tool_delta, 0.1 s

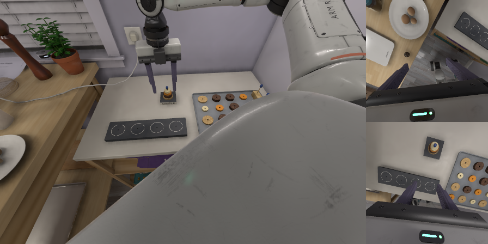R -73 321 410, 0 100 1, 99 0 17, 66. L -419 200 30, 0 100 0, 74 0 67, 128. Base. Head -42 53. Camera 517, 0 80 60, 100 0 0

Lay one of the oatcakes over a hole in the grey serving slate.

R490541528500499519500 L500500500 B500500500 E501500
